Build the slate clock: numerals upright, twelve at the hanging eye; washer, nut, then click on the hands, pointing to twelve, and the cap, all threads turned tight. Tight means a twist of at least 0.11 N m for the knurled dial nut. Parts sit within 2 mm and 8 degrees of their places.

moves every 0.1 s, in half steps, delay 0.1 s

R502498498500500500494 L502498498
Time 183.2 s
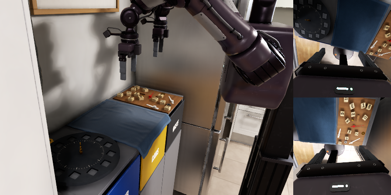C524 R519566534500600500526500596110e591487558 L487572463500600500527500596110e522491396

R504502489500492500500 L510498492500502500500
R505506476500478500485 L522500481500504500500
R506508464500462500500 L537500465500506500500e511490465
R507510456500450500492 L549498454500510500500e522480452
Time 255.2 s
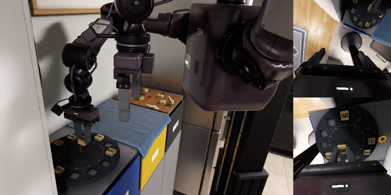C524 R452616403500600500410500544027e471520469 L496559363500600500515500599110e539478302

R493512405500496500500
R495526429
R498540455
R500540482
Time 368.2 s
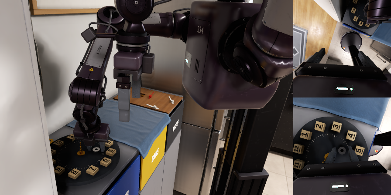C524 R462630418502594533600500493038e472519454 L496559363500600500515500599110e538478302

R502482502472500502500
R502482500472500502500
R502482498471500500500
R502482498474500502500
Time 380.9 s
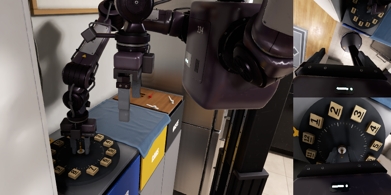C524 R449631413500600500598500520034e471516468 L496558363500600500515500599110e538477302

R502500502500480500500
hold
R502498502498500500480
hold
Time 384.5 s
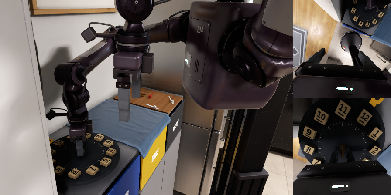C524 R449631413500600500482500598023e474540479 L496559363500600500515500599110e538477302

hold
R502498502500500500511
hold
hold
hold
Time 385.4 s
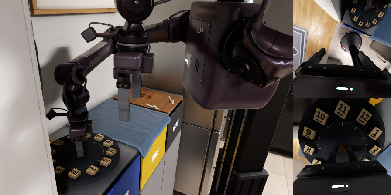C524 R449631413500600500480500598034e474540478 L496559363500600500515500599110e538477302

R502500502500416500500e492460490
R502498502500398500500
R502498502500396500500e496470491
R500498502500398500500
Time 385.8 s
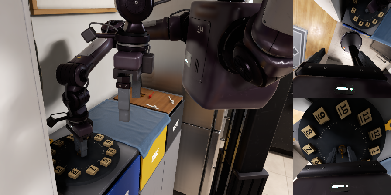C524 R449632413500600500420500560034e472533477 L496559363500600500515500599110e538477302

R500498502500396500500
R502498502500396500500e497472488
R502498502500396500500
R502498502500396500500
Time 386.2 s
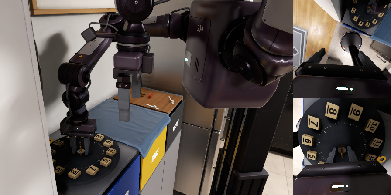C524 R449631413500600500400500495034e472528475 L496559363500600500515500599110e538477302

R502500502500396500500
R502498502500398500500
R502498502500398498500
R502498502500396500500
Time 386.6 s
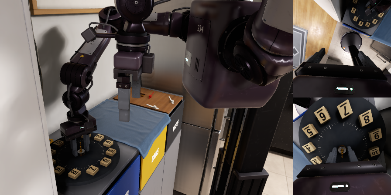C524 R449631413500600500434500425034e471523472 L496559363500600500515500599110e538477302

R502498502498396500500
R502498502500396500500
R500498502500396500500e501484487
R502498502500396500500e501498494
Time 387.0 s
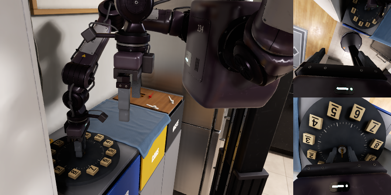C524 R449631413500600500519500402034e471516468 L496559363500600500515500599110e538477302

R502498502500398500500e500504498
R500498502500398500500e500502498
R503500503500396498500e500504498
R502500502500396498500e500502498
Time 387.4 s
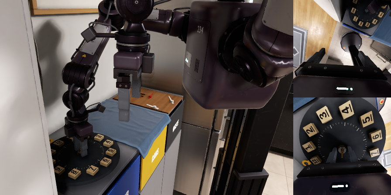C524 R449632413500600501584500445034e471516468 L496559363500600500515500599110e538477302

R502498502498396500500e500504500
R502498502498396500500e501500494
R502498502500404500500e500500492
R502498502500440500500
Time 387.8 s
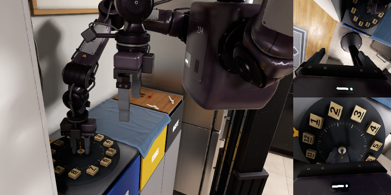C524 R449631413500600500598500520034e471516468 L496559363500600500515500599110e538478302

hold
hold
R500500502500500500480
hold
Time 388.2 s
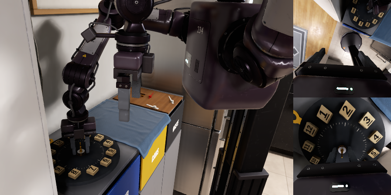C524 R449632413500600500596500529034e471515468 L496559363500600500515500599110e538477302

R502498502
hold
hold
hold
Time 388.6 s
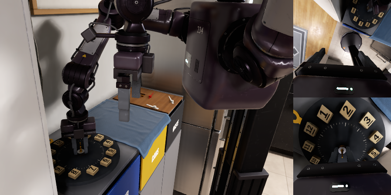C524 R449631413500600500596500529024e471515468 L496559363500600500515500599110e538477302

R502498502500508500500
R502498502500546500500
R502500502500584500500
R502500502500600502500
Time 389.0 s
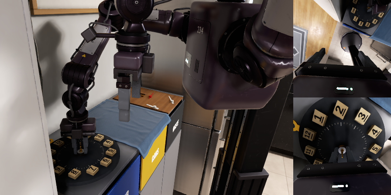C524 R449632413501600500600499495024e471519470 L496559363500600500515500599110e538477302

R502498502500604502500
R502498502498604500500
R502500502498604500500
R500500502500604500500
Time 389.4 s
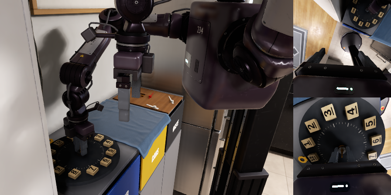C524 R449632413500600500565500424023e471526474 L496559363500600500515500599110e538478302

R502498502500602500500
R502498502500602500500
R502500502500604500500
R502500502502604500500e504522501
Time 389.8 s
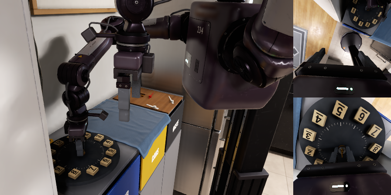C524 R449632413500600500491500400023e472533477 L496559363500600500515500599110e538478302

R502498502502604500500
R500500502500604502500
R500500502500604502500e502518502
R502498502500602500500e499502496
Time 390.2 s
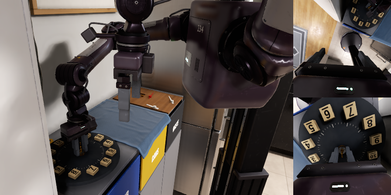C524 R449632413500600500422500437023e473537478 L496559363500600500515500599110e538477302

R502498502500602500500e499500494
R500498502500604500500e499500496
R502498502500604500500
R502498502500604500500e499500494
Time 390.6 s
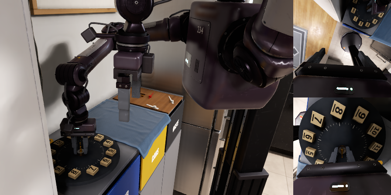C524 R449631413500600500401500512023e473538478 L496559363500600500515500599110e538478302

R503500503500604500500
R502498502500604500500e499496494
R502500502500604500500
R502498502500604500500e499498496
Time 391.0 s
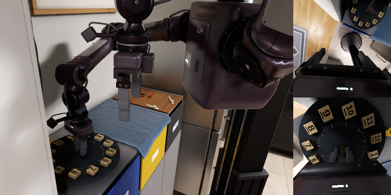C524 R449631413500600500440500580023e473538478 L496559363500600500515500599110e538477302

R503500503500596500500
R502498502500558500500
R502498502500520500500
R502498502
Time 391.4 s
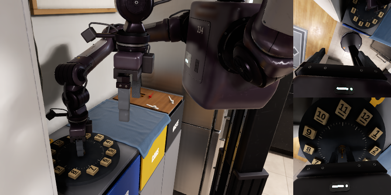C524 R449632413500600500482500598023e473538478 L496559363500600500515500599110e538477302

hold
hold
hold
R502498502500500500511
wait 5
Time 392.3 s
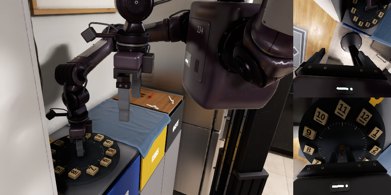C524 R449632413500600500482500598035e473539478 L496559363500600500515500599110e538477302

R502498502500476500500e496486493
R502500502500432500500
R502500502500404500500
R500498502500396500500
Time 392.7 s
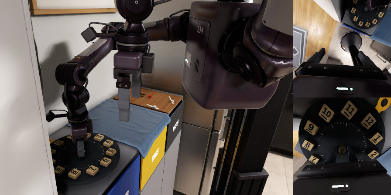C524 R449632413500600500450500586035e472535477 L496559363500600500515500599110e538477302

R500498502500394500500e495472489
R502498502500394500500
R502498502500394500500
R502498502500396500500e497470484
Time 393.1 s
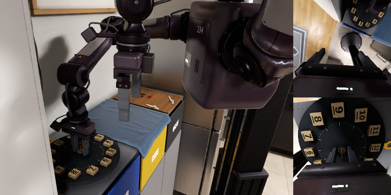C524 R449632413500600501403500523035e472529475 L496559363500600500515500599110e538477302

R502498502500394500500
R502498502500394500500
R502498502500396498500
R502498502500396498500e498468482
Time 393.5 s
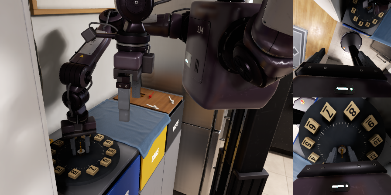C524 R449632413500600501417500444035e471523472 L496559363500600500515500599110e538477302

R502500502498394500500
R502498502498394500500
R501498504500394500500e501484485
R500498502500394500500e500494492
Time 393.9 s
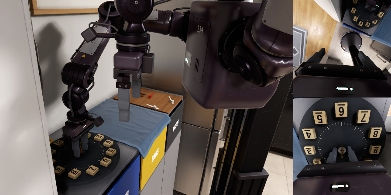C524 R449632413500600500474500404035e471517469 L496559363500600500515500599110e538477302

R502500502500396500500e500498498
R502498502500396500500e500502498
R503498503500394500500e500500500
R503498503500394500500e500500500
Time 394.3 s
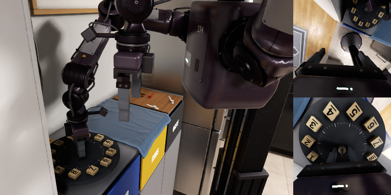C524 R449631413500600500560500420035e471516468 L496559363500600500515500599110e538477302

R502498502500394500500e500504498
R500498500500394500500e500500498
R500500502500394500500e500498492
R502500502500396500500e500502498
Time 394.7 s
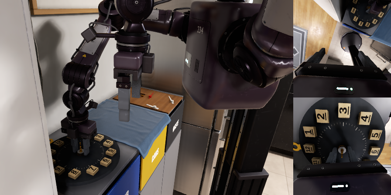C524 R449631413500600501599500490035e471516468 L496559363500600500515500599110e538477302

R502498502500396498500e500506498
R502498502500394498500
R502498502500394500500e502482483
R502498502500394500500
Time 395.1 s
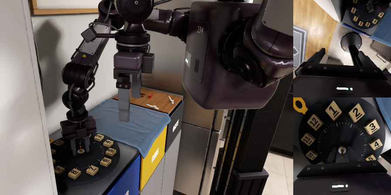C524 R449631413500600500576500565035e472514466 L496559363500600500515500599110e538477302

R500500502500420500500
R502498502500462500500
hold
hold
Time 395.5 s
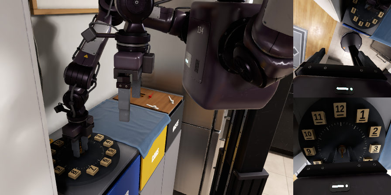C524 R449631413500600501537499593034e472511464 L496559363500600500515500599110e538477302

R503500503498502500480
hold
R502498502500500500500
hold
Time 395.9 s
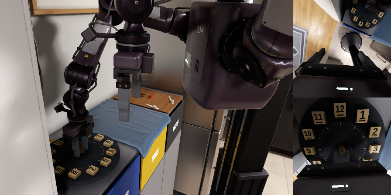C524 R449632413500600500538500593034e472511464 L496559363500600500515500599110e538477302

hold
hold
R500500502500524500500
R500500502500566500500
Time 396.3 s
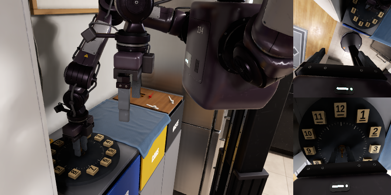C524 R449631413500600500540500592025e472512465 L496559363500600500515500599110e538477302

R503500503500594500500
R502500502500604500500
R500498502500604500500
R502498502500602502500
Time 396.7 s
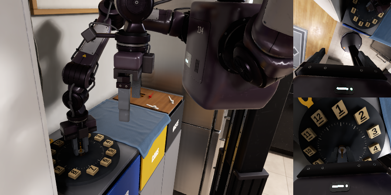C524 R449631413501600500590499543024e471518470 L496559363500600500515500599110e538477302

R502500502500604502500
R502500502500604500500
R502498502500604500500
R502500502500604502500
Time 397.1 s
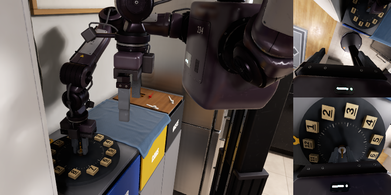C524 R449631413500600500594500465024e471526473 L496559363500600500515500599110e538477302

R502500502500602502500e501526506
R502498502498602500500
R502498502498604500500
R502500502500604500500
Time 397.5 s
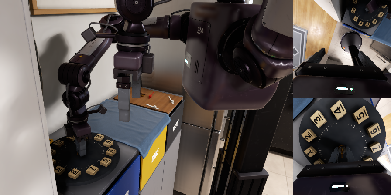C524 R449631413500600500540500408024e472532477 L496559363500600500515500599110e539478302

R502500502500604500500
R502498502500604500500e505522503
R502498502500604500500
R502500502500604500500e502510498
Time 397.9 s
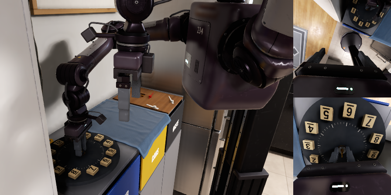C524 R449631413500600500462500408023e473537478 L496558363500600500515500599110e538477302

R502500502500604500500e499502494
R502498502500602500500e499498494
R502498502500602500500e498500492
R502498502500604500500e499500494
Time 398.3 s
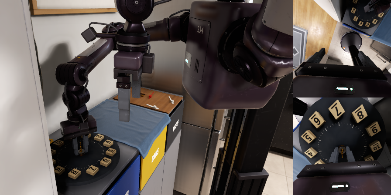C524 R449631413500600500407500463023e473537478 L496559363500600500515500599110e538477302

R502498502500604500500e499502494
R502498502500604500500e502506498
R500498502500580500500e499498494
R500500502500538500500
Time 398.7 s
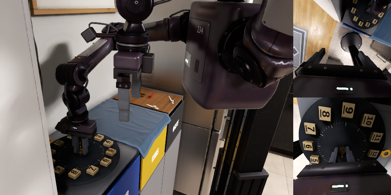C524 R449631413500600500408500539023e473537478 L496559363500600500515500599110e538477302

hold
hold
R502498502
hold
